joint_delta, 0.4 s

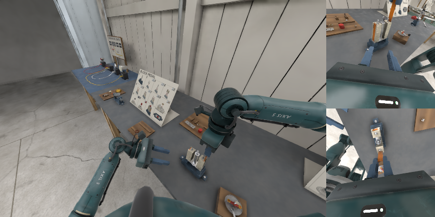R joints 83 61 -79 136 -88 97 39, 310 -210 186, -2 -1 -100, 58 -81 0, 15. L joints 12 6 -24 101 -103 83 -68, 359 -62 94, -17 -93 -34, -98 19 -2, 40. Torso joints 445. Base. Camera 115 -12 547, 79 -11 -60, -14 -99 0

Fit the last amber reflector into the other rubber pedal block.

R488501493501483492499485
